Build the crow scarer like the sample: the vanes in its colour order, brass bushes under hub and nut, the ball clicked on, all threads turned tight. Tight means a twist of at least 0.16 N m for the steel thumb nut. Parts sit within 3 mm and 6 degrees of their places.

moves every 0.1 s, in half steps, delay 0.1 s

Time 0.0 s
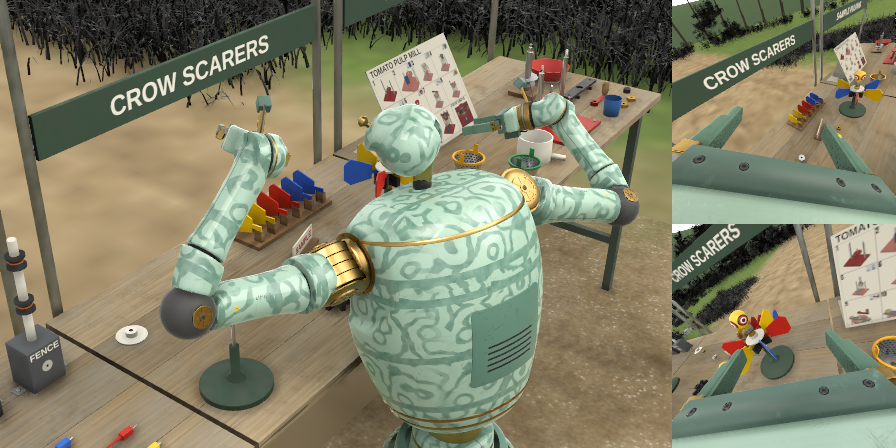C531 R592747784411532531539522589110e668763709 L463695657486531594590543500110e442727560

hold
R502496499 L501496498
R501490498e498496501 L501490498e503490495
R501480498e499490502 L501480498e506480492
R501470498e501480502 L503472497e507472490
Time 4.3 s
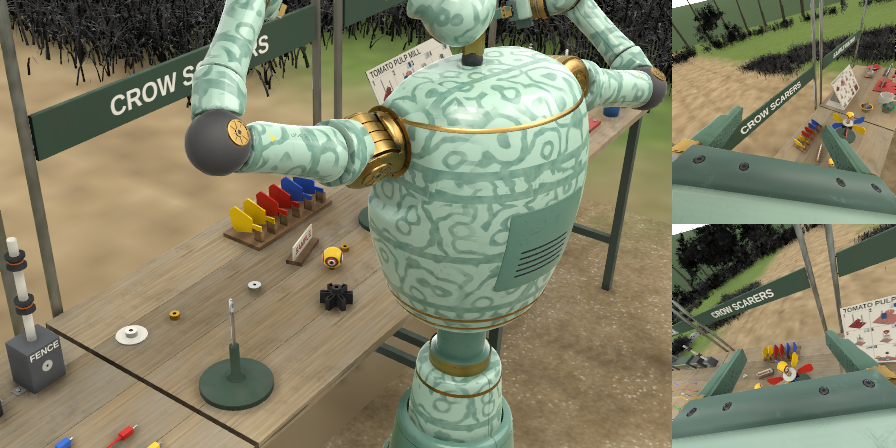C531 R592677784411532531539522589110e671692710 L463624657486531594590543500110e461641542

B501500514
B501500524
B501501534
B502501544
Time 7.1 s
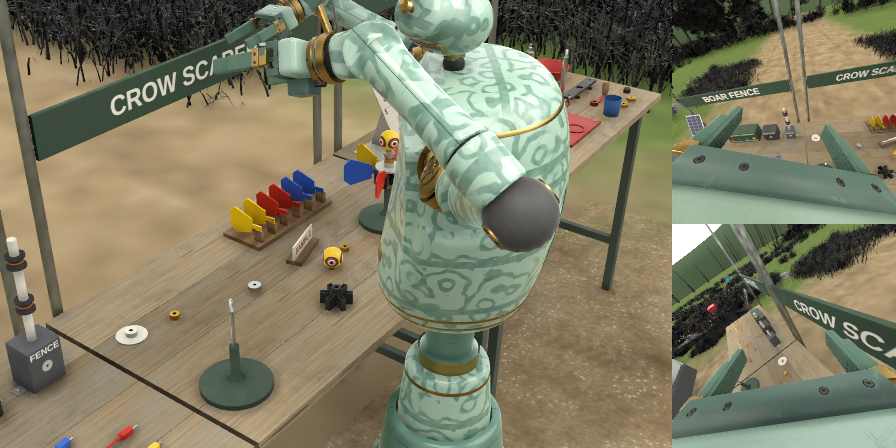C531 R451677744420532450455522587110e559692759 L469624564418531548557543570110e557641490

R496522485502498499500
R489546468504498499500
R481568456506498498500
R478580446508496498500
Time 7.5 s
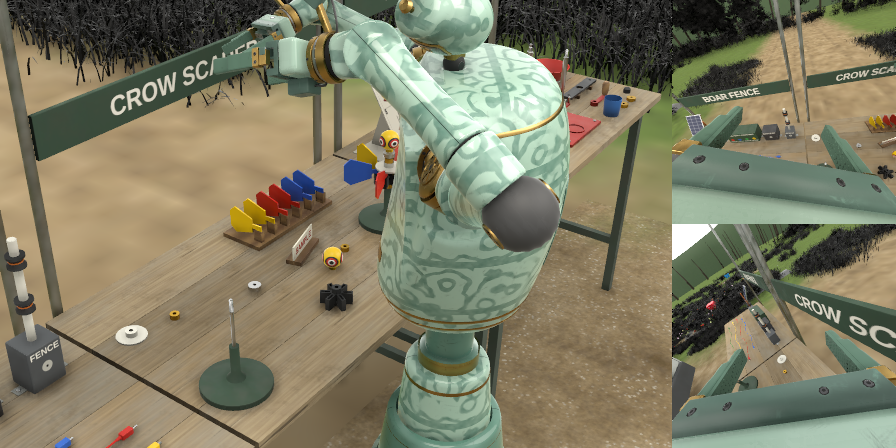C531 R449686738421534450454520587110e559694758 L469624564418531548557543570110e557641490

R477586442508496498500
R477588444505496496460
R477588444507496496460
R477586442508496498460
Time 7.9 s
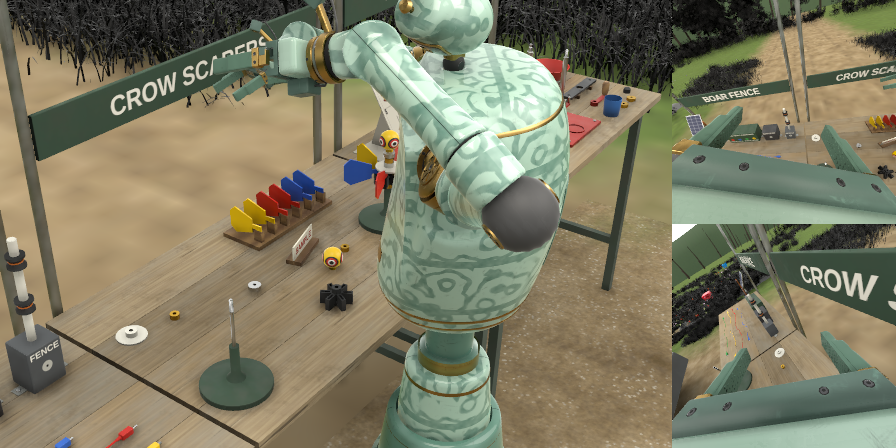C531 R444703727423538449452517586083e558696757 L469624564418531548557543570110e557641490

R477588442508496498474
R477588444508496498500e470536484
R477588444508496498500e469548478
R477586444508496498500
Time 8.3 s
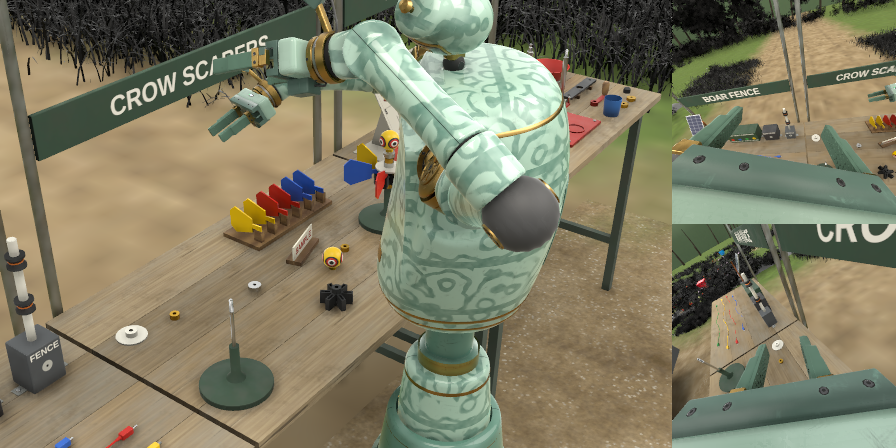C531 R438725713425543449449512585044e550704754 L469624564418531548557543570110e557641490

R477588442507496496500
R475588443507498496500
R475588445508498498500
R475588445508496498500
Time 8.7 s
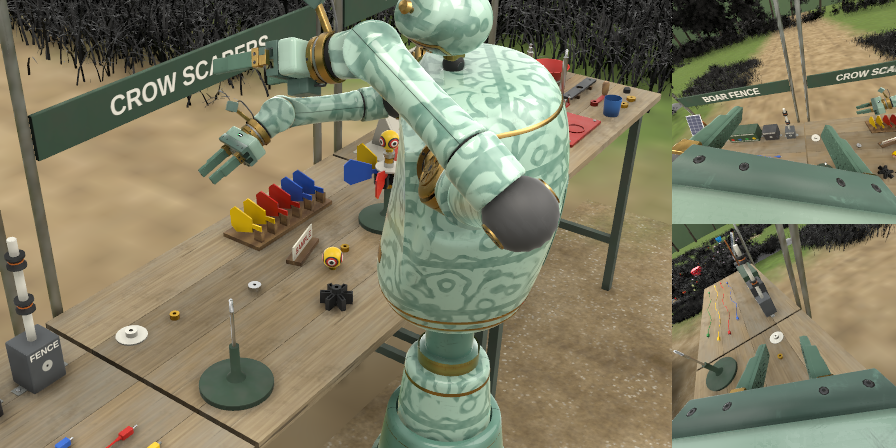C531 R433745700428548450447509584044e542716746 L469624564418531548557543570110e557641490

R476586447508496498500
R478588446508496498500
R478588446507498496500
R475588445507498496500
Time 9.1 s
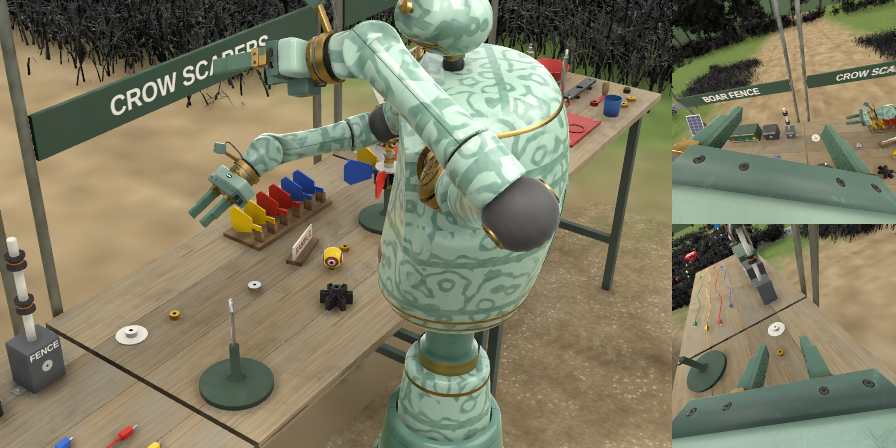C531 R428762689430551450444506583044e537723738 L468624564418531548557543570110e557641490

R476588447508496498500
R475588449508496498500
R475588451507498496500
R475586451507498496500
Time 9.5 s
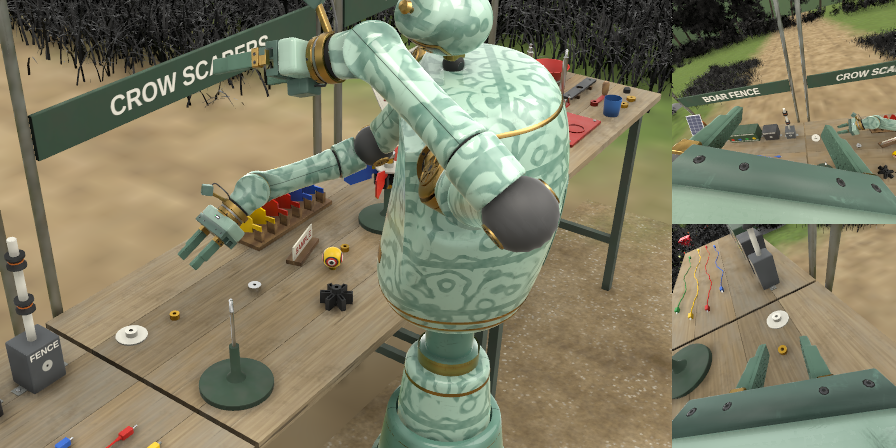C531 R422784675433556451442502581044e525732721 L469624564418531548557543570110e557641490

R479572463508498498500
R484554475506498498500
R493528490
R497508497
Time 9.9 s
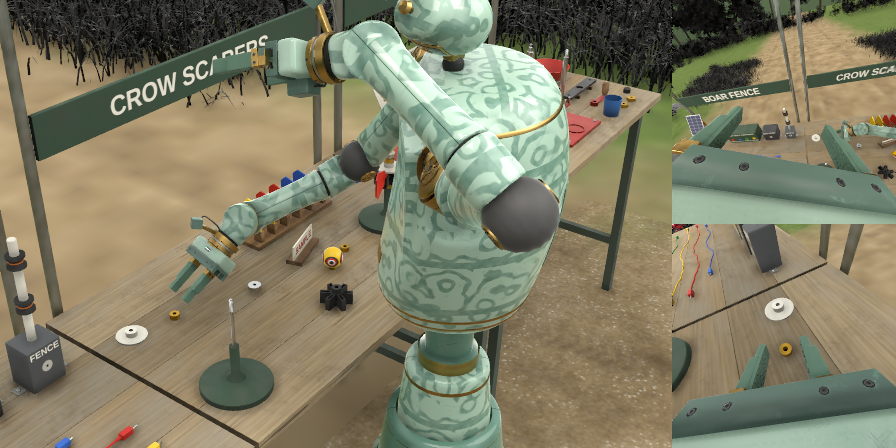C531 R419796669435558451440500580044e519734711 L468624564418531548557543570110e557641490

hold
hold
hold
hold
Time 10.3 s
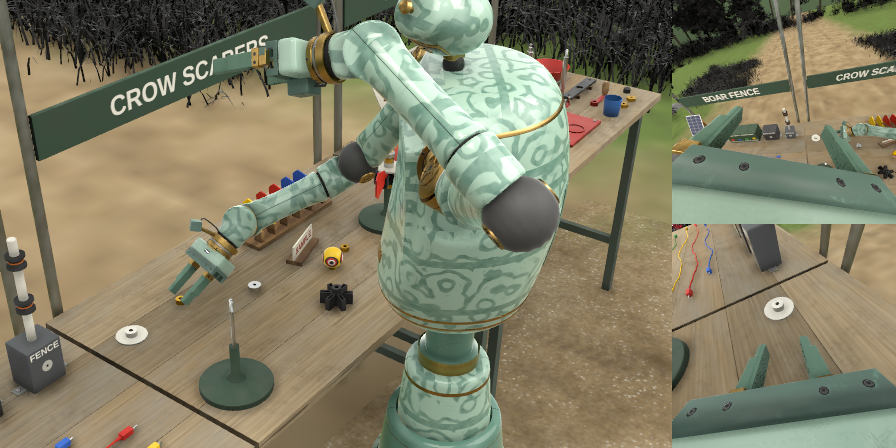C531 R418796669435558452440500580044e518734710 L468624564418531548557543570110e557641490

R503494518
R506490536
R509490552
R508494556
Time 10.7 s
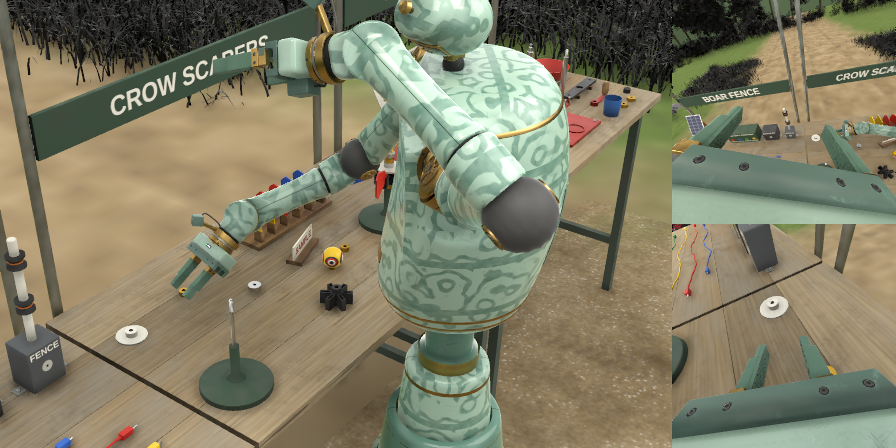C531 R419795674435559452441500580044e520733713 L468624564418531548557543570110e557642490

R504504549
R499512532
R498508513
R499502504
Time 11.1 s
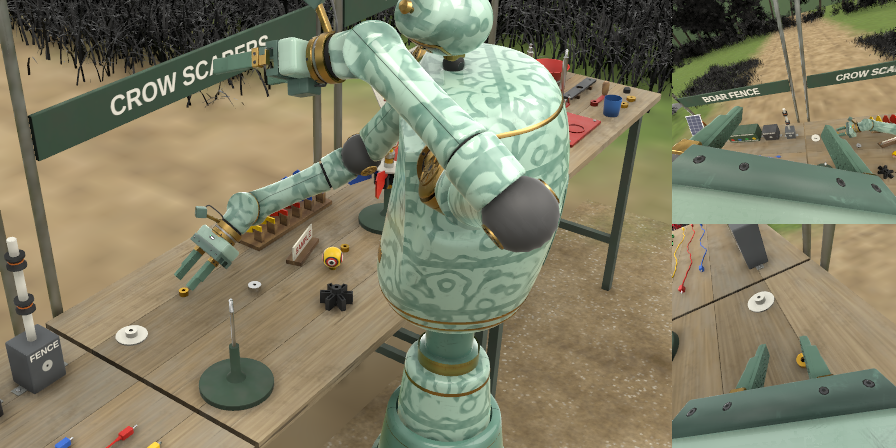C531 R420796683435558452440500580044e520732716 L468624564418531548557543570110e557642490

hold
hold
R500504515
R498510528
R493522527
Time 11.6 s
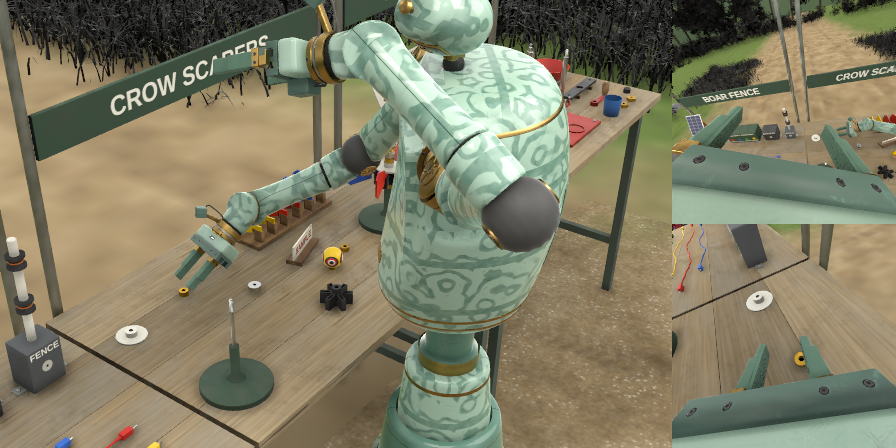C531 R420796684435559452440500580044e520732716 L469624564418531548557543570110e557642490

R490532515
R488532503
R488526495502500499489
R492518494
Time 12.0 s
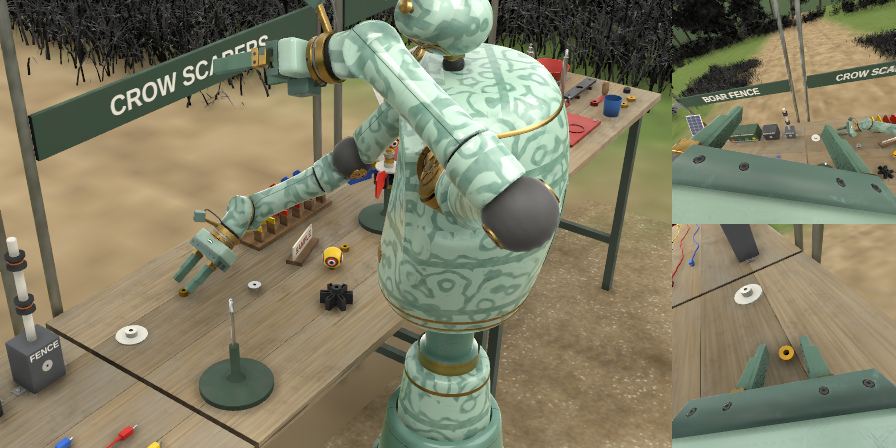C531 R417803688435558451440500580043e512731708 L468624564418531548557543570110e557641490

R495512497
hold
hold
hold
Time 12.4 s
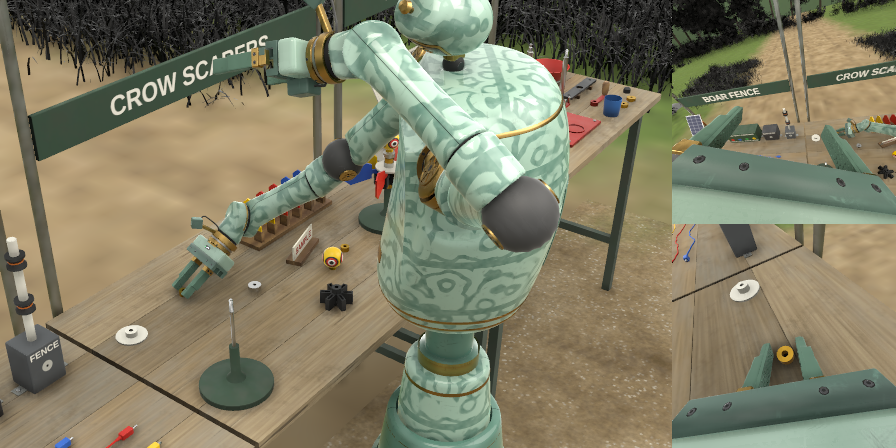C531 R416805687435559452440500580033e510730705 L468624564418531548557543570110e557641490

R500500500500500500467
hold
hold
hold
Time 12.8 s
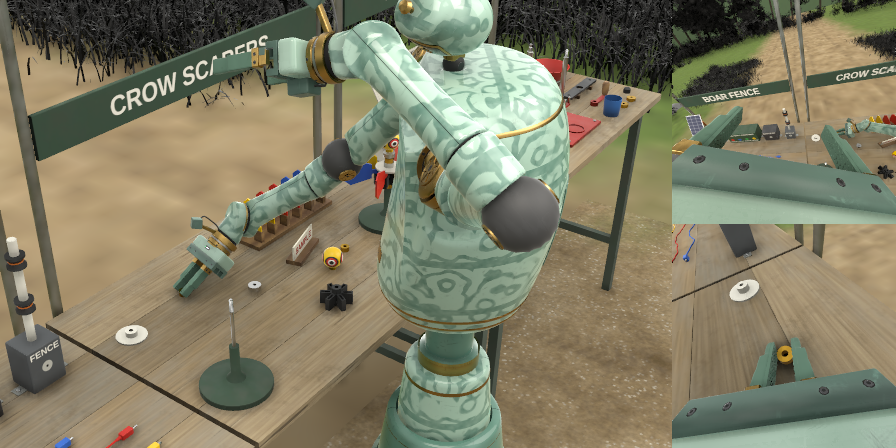C531 R416805687435559452440500580020e509730705 L469624564418531548557543570110e557641490

R501494502
R501476502
R505454496
R517434480500494500500
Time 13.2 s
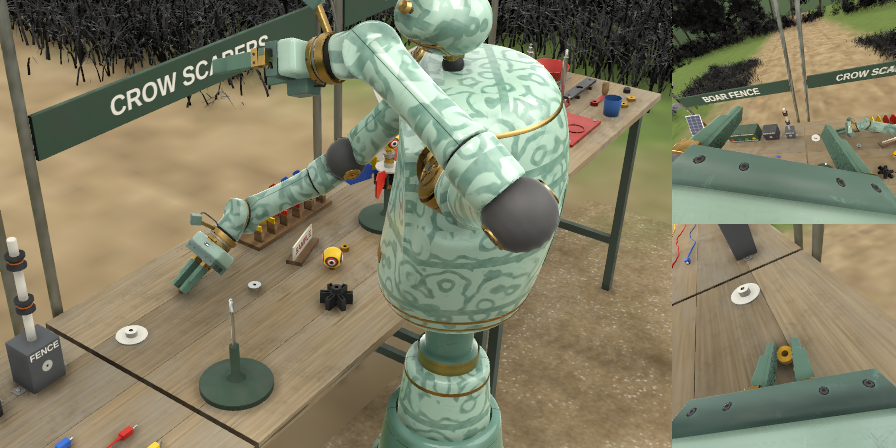C531 R416802688435559452440500580020e512730708 L468624564418531548557543570110e557642490

R529422462498488501500e548496563
R541424446498484501500e542492552
R548428438498482501500
R553434430498482501500
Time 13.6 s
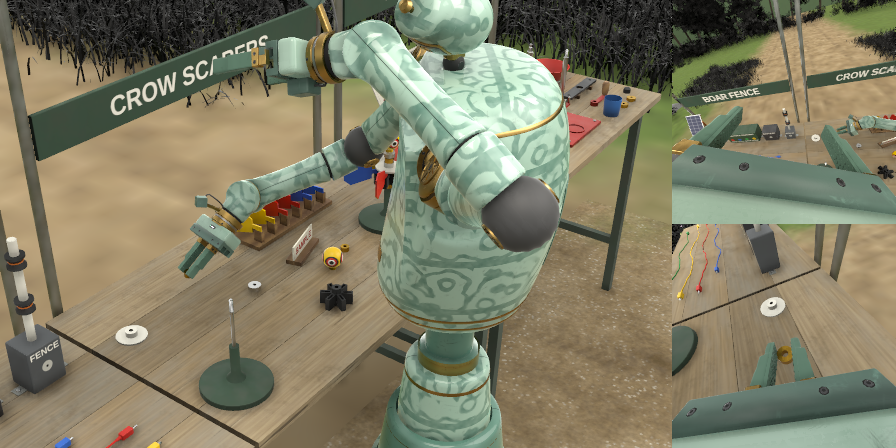C531 R423786679439559447434499575020e522730721 L468624564418531548557543570110e557641490

R554440428498482499500
R555442425499482498500
R555446424500482500500
R552448422498482501500
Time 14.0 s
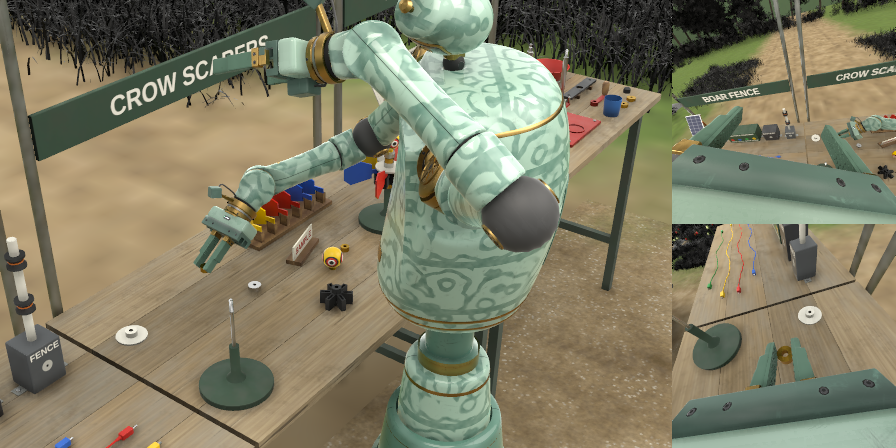C531 R435773663447559439425500566020e527727728 L468624564418531548557543570110e557641490

R552450422498484501500
R552450420500484500500
R551452418500482500500
R549454417500482500500
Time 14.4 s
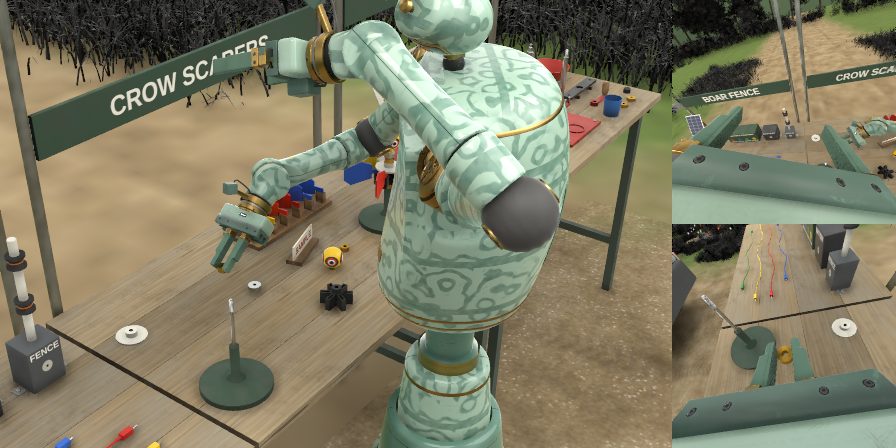C531 R446762646454559433417499556020e528727729 L469624564418531548557543570110e557641490

R546458416499484498500
R540462415499484498500
R535466413500484500500
R522478427500486500500
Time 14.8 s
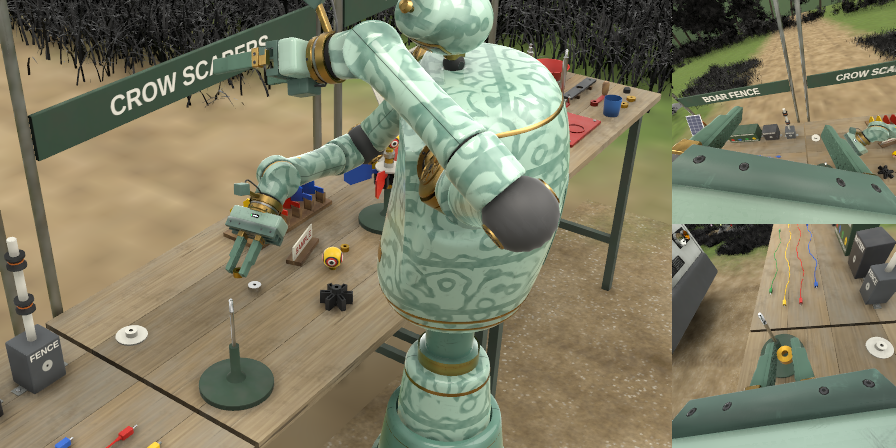C531 R457752624464559428410500544020e521730720 L469624564418531548557543570110e557641490

R509488445500490500500
R502494470
hold
hold
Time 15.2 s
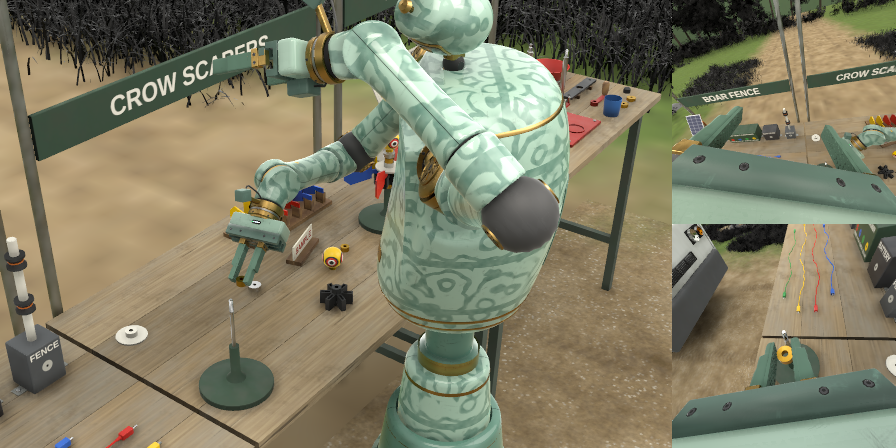C531 R458751617468559426408500540020e517730715 L468624564418531548557543570110e557641490

hold
R492498481
R482498461
R479496456
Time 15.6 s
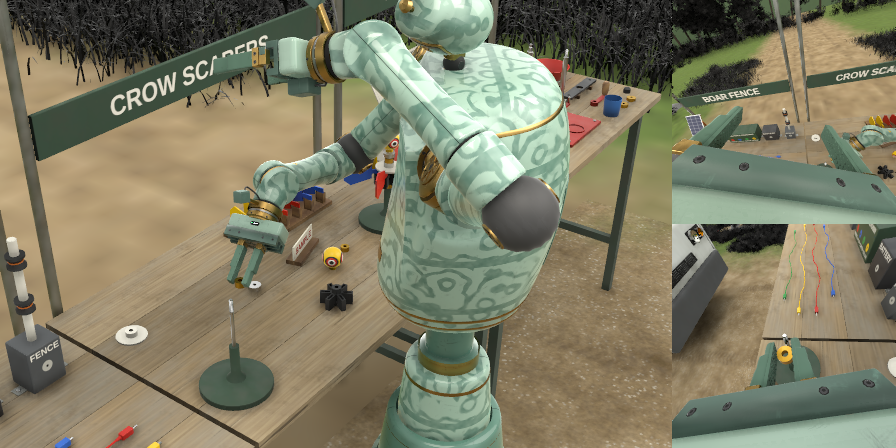C531 R457751614468559426408500540020e516730714 L469624564418531548557543570110e557641490

R482496461
R491502476498500501500
R495506489
R499510496
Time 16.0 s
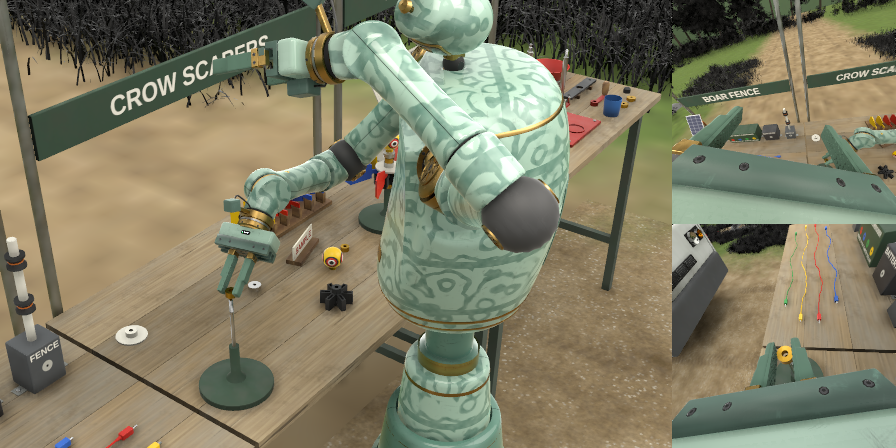C531 R453751607468558426408500540020e512731706 L469624564418531548557543570110e557641490

R499514498
R500510500
hold
hold
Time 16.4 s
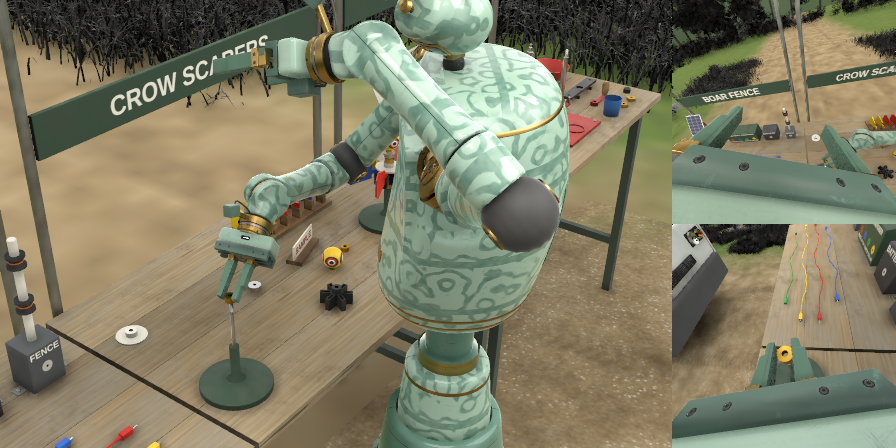C531 R453753606468558426408500540020e513732706 L468624564418531548557543570110e557641490

hold
R500506500
R500512500
R502508499
hold
